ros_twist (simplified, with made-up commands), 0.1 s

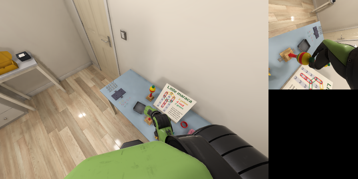R 332 -199 215, 26 -52 -81, 72 67 -20, 11, tips 15 29 125, 15 65 125, 7 44 74, -10 40 66. Base. Head -12 55. Camera 120 -15 863, 56 -12 -82, -21 -98 0

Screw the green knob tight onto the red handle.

twist: {linear: {x: 0.007, y: 0.000, z: 0.001}, angular: {x: 0.93, y: 0.48, z: -1.86}}
gripper: {position: 0.000}
thumb: {thumb_x: 0.006, thumb_y: 0.037, thumb_z: -0.012}
index: {index_x: 0.006, index_y: -0.035, index_z: -0.009}
middle: {middle_x: 0.000, middle_y: 0.000, middle_z: 0.000}
ring: {ring_x: 0.000, ring_y: 0.000, ring_z: 0.000}
cmd_vel: {linear: {x: 0.000, y: 0.000}, angular: {z: 0.00}}
head: {pan: 0.00, tilt: 0.00}
